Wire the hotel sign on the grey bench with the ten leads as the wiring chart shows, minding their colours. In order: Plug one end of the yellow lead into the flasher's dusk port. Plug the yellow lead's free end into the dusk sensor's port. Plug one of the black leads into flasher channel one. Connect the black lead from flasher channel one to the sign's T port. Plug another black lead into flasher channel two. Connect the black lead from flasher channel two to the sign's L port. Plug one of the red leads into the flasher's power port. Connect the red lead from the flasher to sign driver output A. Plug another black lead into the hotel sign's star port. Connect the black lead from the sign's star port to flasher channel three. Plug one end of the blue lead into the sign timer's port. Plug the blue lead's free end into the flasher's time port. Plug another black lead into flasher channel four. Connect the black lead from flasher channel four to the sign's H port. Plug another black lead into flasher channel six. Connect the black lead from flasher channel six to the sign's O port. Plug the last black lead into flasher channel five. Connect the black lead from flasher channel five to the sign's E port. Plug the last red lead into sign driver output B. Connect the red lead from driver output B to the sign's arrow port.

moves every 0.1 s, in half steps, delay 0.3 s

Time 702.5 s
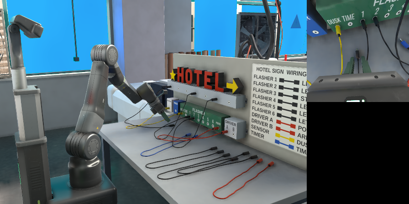C513 R520628666555582516529499404021e441526600

R500498500
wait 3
R507510501503498501500
R514522502
R521530503500496500500
R522530505500496500500
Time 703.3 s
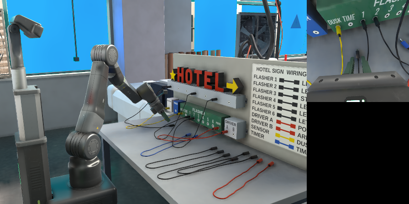C513 R520628667555582516529500404021e441526600

R518524505
R510516502
R504506500
hold
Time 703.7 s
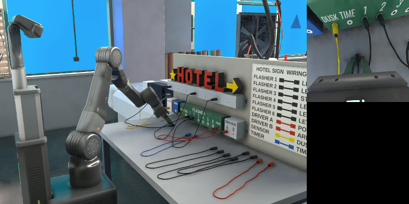C513 R525635668554582518531500405021e446529604

hold
R499498498500498500479
hold
hold
hold
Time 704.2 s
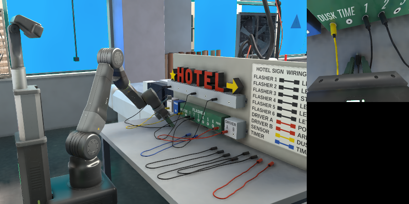C513 R526636668554582518531501405021e447530605

hold
hold
hold
hold
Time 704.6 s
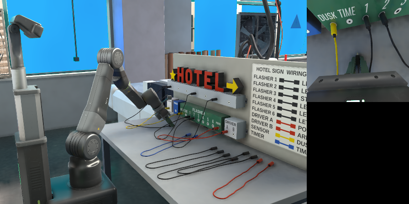C513 R526636668554582519532500405013e447530605

R496490495
R490478494
R483460493
R478446491
R472432485
R472420478
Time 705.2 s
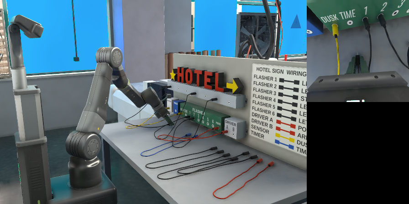C513 R524633668554582519532500405013e446529604

R473416469
R475420459500498500500
R481424447500496500500
R487428437500496500500
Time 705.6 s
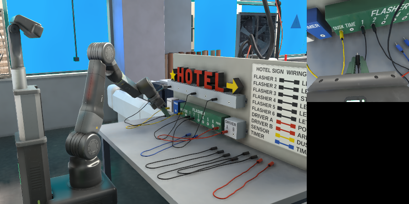C513 R519618664554582519532501405013e438523595

R499438429498496501500
R511448428498494501500
R528464430
R543480439500496500500
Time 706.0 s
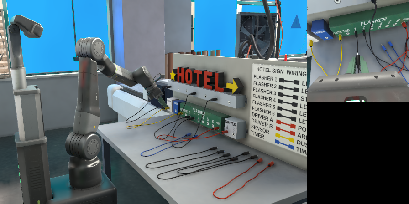C513 R515601652554582521535501406013e430518579

R556502455498494501500
R565522473
R566542494500496500500
R566556512500494500500
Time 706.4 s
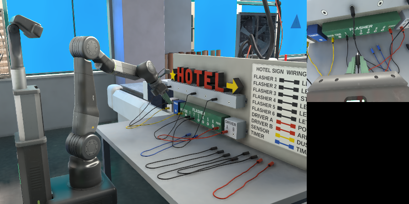C513 R522595638552582523539501408013e426516569

R563562520
R561562524499496498500
R554560520
R547554519500498500500
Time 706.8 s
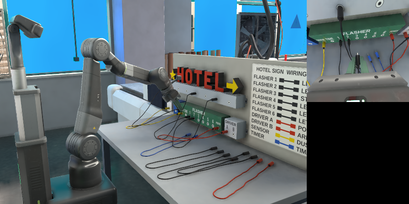C513 R537605638550583524542500409013e436518577

R535544516
R526532512
R516520505
R508510503
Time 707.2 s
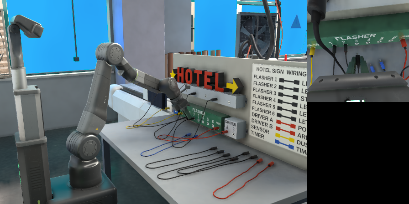C513 R549618643550583524544500410013e449524587

R503504501
hold
hold
hold
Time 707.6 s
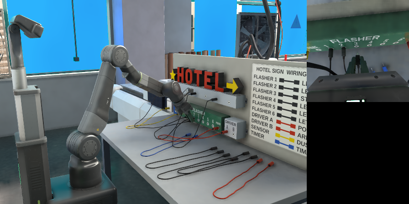C513 R552623644550583524544500410013e454526591

R504498503502500499500
R509500505
R515500508
R519498511501498497500
R521498510
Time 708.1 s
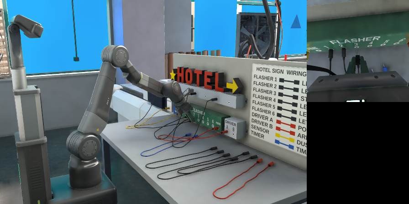C513 R553623645550583525544500410013e455527591

R520498508
R520498508501500497500
R521498510
R523498511
